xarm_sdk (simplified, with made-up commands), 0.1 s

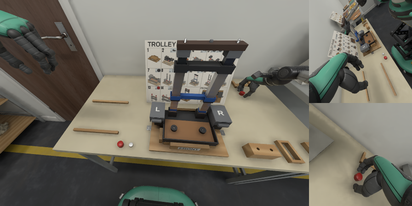R 675 -458 777, 0 0 -100, 100 0 0, 38, tips 15 20 124, 24 73 125, 7 74 125, -10 40 66, -21 39 59. L 408 335 1061, 0 0 -100, -17 99 0, 38, tips 15 -20 125, 24 -73 125, 7 -74 126, -10 -40 66, -21 -39 60. Base. Head 5 35. Camera 191 8 1194, 66 7 -75, 9 -100 -2
right.set_servo_cartesian([675.0, -458.3, 776.9, -179.8, 0.1, 89.9])
right.set_gripper_position(338)
right.move_thumb(15.1, 20.1, 124.0)
right.move_index(23.9, 73.0, 125.3)
right.move_middle(6.5, 73.6, 125.2)
right.move_ring(-9.9, 39.9, 65.7)
right.move_little(-21.5, 39.4, 59.5)
left.set_servo_cartesian([407.8, 335.0, 1061.1, -179.9, 0.1, -170.3])
left.set_gripper_position(339)
left.move_thumb(15.4, -20.1, 124.6)
left.move_index(23.7, -73.3, 125.4)
left.move_middle(6.7, -73.6, 125.6)
left.move_ring(-10.0, -40.0, 65.7)
left.move_little(-21.0, -39.3, 59.7)
base.move(0.0, 0.0, 0.0)
head.move(5.1, 34.6)

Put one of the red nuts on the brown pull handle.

right.set_servo_cartesian([675.5, -458.2, 777.2, -179.8, 0.1, 89.9])
right.set_gripper_position(260)
right.move_thumb(15.1, 24.1, 124.0)
right.move_index(23.9, 68.0, 125.3)
right.move_middle(6.5, 68.6, 125.2)
right.move_ring(-9.9, 40.0, 65.3)
right.move_little(-21.0, 39.2, 59.4)
left.set_servo_cartesian([407.9, 335.0, 1061.1, -179.9, 0.1, -170.3])
left.move_thumb(15.5, -19.5, 124.6)
left.move_ring(-10.1, -40.3, 65.0)
left.move_little(-20.8, -39.3, 59.8)
